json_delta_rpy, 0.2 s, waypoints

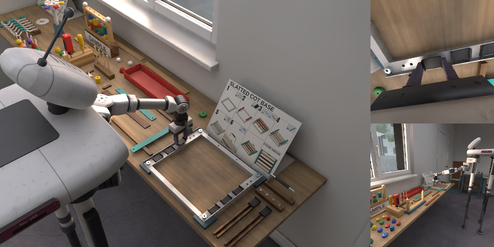R 753 221 50, 1 0 -100, -100 -1 -1, 46. Base. Camera -52 -725 1310, 48 55 -68, 75 -66 0

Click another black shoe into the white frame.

{"arm": {"position": {"x": 0.4, "y": 0.5, "z": -7.3}, "rotation": {"roll": 0.0, "pitch": -0.1, "yaw": 0.0}, "grip": 0.33}, "base": {"forward": 0.0, "left": -0.1, "turn_left": 0.0}}
